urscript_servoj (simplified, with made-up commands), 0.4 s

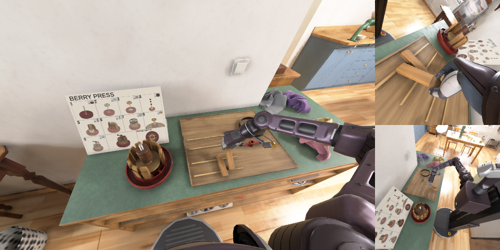R joints 88 76 -112 104 122 -47 -83, 406 -264 876, 13 0 -99, 2 100 0, 13, tips 12 21 104, 13 56 105, 5 37 59, -8 34 53, -18 33 48. Torso joints 663. Base. Camera 128 -18 1383, 67 -13 -74, -19 -98 0
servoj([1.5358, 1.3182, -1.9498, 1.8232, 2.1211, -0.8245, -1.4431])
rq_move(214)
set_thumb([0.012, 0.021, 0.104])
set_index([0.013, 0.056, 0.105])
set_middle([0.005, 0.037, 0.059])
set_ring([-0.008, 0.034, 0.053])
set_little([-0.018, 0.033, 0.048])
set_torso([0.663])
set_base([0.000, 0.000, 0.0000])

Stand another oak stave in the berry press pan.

servoj([1.6586, 1.4642, -1.8627, 2.0064, 2.0606, -0.9799, -1.2762])
rq_move(255)
set_thumb([0.013, 0.024, 0.104])
set_index([0.013, 0.053, 0.104])
set_middle([0.005, 0.037, 0.060])
